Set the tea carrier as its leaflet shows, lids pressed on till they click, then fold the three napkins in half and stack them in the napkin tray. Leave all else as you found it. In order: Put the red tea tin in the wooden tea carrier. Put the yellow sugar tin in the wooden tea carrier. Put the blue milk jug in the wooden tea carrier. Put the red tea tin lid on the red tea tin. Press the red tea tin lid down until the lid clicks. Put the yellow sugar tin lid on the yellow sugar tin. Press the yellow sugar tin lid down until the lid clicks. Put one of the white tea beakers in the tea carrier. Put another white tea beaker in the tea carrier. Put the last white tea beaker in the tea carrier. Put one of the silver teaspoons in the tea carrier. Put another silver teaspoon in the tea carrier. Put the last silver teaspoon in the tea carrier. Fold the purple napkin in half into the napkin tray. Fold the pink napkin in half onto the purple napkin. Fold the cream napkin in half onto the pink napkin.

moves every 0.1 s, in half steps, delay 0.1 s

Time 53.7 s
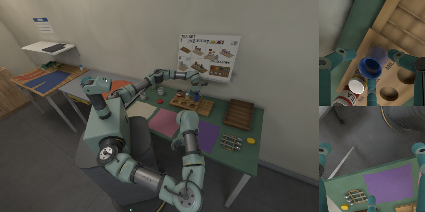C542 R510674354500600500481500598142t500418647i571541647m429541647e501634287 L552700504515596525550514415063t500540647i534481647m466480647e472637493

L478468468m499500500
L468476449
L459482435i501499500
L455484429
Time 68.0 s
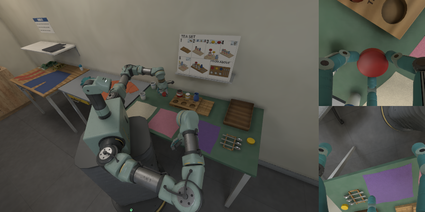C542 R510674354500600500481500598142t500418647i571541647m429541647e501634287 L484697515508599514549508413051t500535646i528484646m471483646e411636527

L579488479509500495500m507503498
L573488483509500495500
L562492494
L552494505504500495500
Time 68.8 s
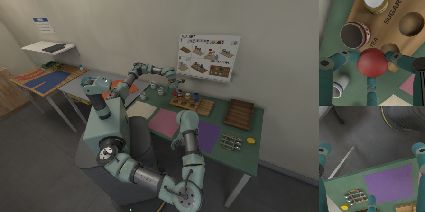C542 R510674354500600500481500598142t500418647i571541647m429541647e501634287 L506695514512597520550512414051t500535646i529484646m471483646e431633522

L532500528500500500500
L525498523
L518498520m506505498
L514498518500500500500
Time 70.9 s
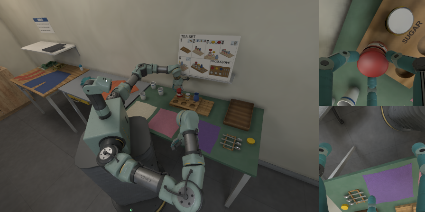C542 R510674354500600500481500598142t500418647i571541647m429541647e501634287 L516698525511598518549511414051t500535646i528484646m471484646e439634519

hold
hold
hold
L498498499
L498500499
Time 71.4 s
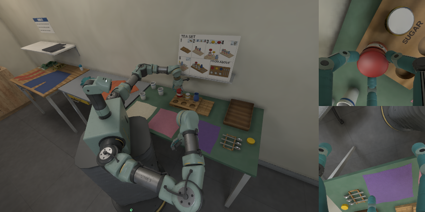C542 R510674354500600500481500598142t500418647i571541647m429541647e501634287 L516699525511598518549511414051t500535646i528484646m471484646e439635519

L498502499
L496504499
L496504499
L496504499i493503498m506503499
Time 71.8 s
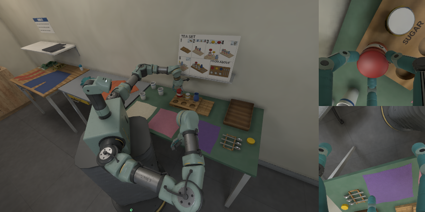C542 R510674354500600500481500598142t500418647i571541647m429541647e501634287 L516700525511598518549511414051t500535646i529484646m472484645e439635519

L498504499497500501500
L498506499
hold
hold
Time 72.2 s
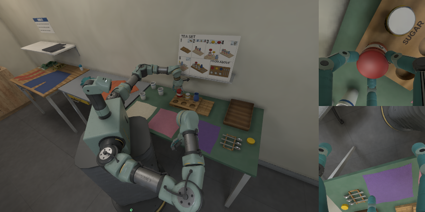C542 R510674354500600500481500598142t500418647i571541647m429541647e501634287 L516700525511598517549510414051t500534646i528483646m472483645e440635519

hold
L497500497t500497500i495504499m504503500
L497498497t500499500i498501500m501501500
Lt500501500i501500500m499500500
L498496499t500502500i501499500m498499500
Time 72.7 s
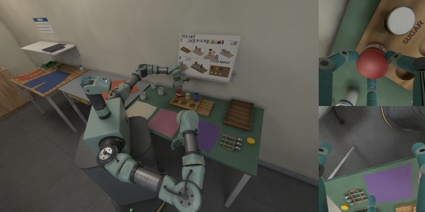C542 R510674354500600500481500598142t500418647i571541647m429541647e501634287 L516700525511598517549510414052t500535646i529483646m472483646e440636519

L498492499t500503500i502498500m497498500
L498488499t500504500i503498500m497498500
L497484497503500499500t500503500m497498500
L496480494505500498500t500502500i503499500m497498500
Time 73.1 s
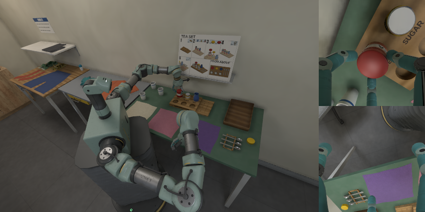C542 R510674354500600500481500598142t500418647i571541647m429541647e501634287 L516700525510598517549510414058t500538646i531481646m469482646e440635519

L496478494506500496500i503499500m497499500
L498476493506500496500m498499501
L498478495506500496500t500501501
L498482495
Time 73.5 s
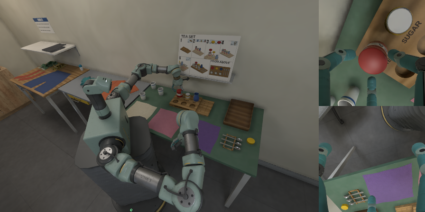C542 R510674354500600500481500598142t500418647i571541647m429541647e501634287 L516697525512597520550512414064t500540646i535480646m466480646e438634519

L497488497
L497492497
hold
Lt500497500i498502501m502502500
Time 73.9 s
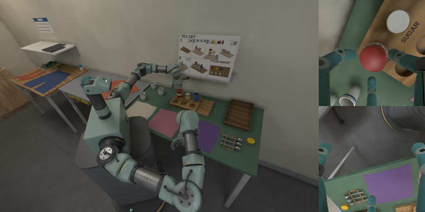C542 R510674354500600500481500598142t500418647i571541647m429541647e501634287 L516695524513597522550513414065t500541647i535479646m465480647e438633519

Lt500492498i492505499m509505498
Lt500498500i498501500m502501500
hold
Lt500501501i500500501m499500501
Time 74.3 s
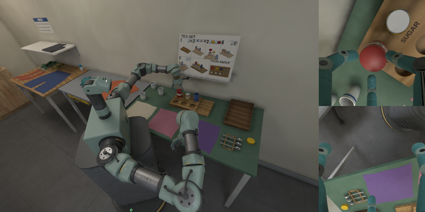C542 R510674354500600500481500598142t500418647i571541647m429541647e501634287 L516695524513597522550513414057t500537647i532482646m469482646e438633519

Lt500495499i493504499m506504499
Lt500498500i498501500m501501500
Lt500492498i491505497m510505497
Lt500498500i500500501m500500501
Lt500496499i495503499m505503499
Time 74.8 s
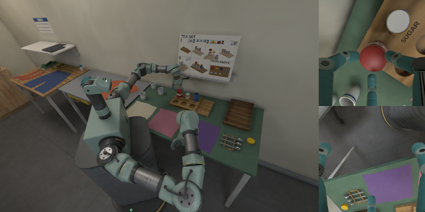C542 R510674354500600500481500598142t500418647i571541647m429541647e501634287 L516695524513597522550513414048t500533646i527484646m473484646e438633519

Lt500499501i500500501m499500501
Lt500495499i493504498m507504498
Lt500486496i483510493m517510493
Lt500501501i502499501m498499501
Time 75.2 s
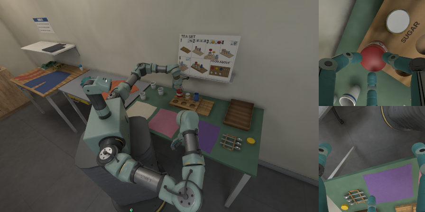C542 R510674354500600500481500598142t500418647i571541647m429541647e501634287 L516695524513597522550513414036t500527645i522487645m478487645e438633519

Lt500502502i505497503m495497503
hold
Lt500498500i500500501m500500501
L498498499t500493498i491505497m509505497
